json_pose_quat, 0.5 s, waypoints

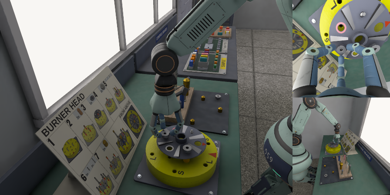R 451 -45 972, 0 0 -100, -9 100 0, 33, tips 0 -24 146, 21 12 147, -22 12 147. Base. Camera 542 529 1448, -5 -86 -51, -99 9 -5
{"arm": {"position": [0.451, -0.045, 0.972], "rotation": [0.001, -0.044, 0.999, -0.002], "gripper": 0.033, "thumb": [0.000, -0.024, 0.146], "index": [0.021, 0.012, 0.147], "middle": [-0.022, 0.012, 0.147]}, "base": [0.000, 0.000, 0.000]}

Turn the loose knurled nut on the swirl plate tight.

{"arm": {"position": [0.451, -0.045, 0.965], "rotation": [0.000, -0.577, 0.817, -0.001], "index": [0.021, 0.011, 0.147], "middle": [-0.021, 0.012, 0.147]}}
